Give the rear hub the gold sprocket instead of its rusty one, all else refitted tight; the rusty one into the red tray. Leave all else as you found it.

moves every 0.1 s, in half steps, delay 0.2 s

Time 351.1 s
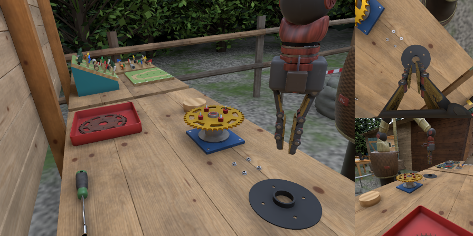C524 R556569361500600500591500459007e623430406

R505532494500516500540
R508552488500524500540
R506560487497528501540
R506560487497528501540
R506556492499524502540
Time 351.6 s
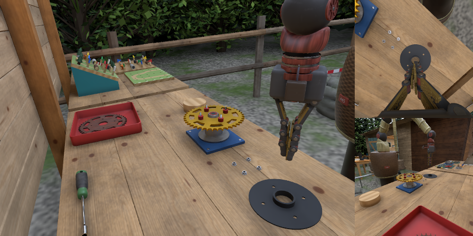C524 R557577359500600501586500448000e621436403

R504546495499516502540
R503538499499508502540
R502526501500502500539
R504518502
R504508502
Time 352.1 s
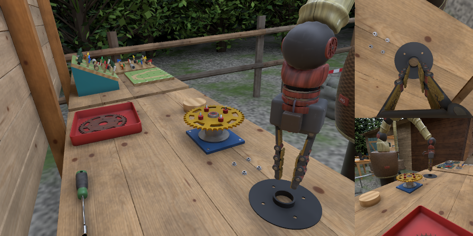C524 R557590357500600500577500436035e618445400

hold
hold
hold
hold
hold
